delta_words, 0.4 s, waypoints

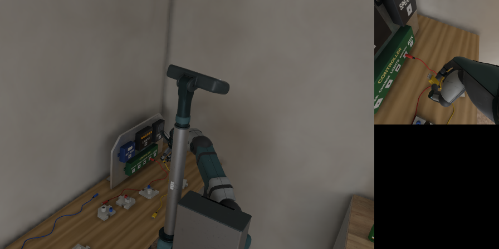R -23 1075 1757, -54 83 -14, 54 47 69, 5, tips 17 32 108, 18 60 110, 7 45 63. Base. Camera 2020, 5 42 91, 99 -11 0

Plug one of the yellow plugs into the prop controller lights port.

R left 29 down 68 away 16 tipaway 18 ccw 19 tipright 3 close 5t503524483i506473478m500499500 B500500500
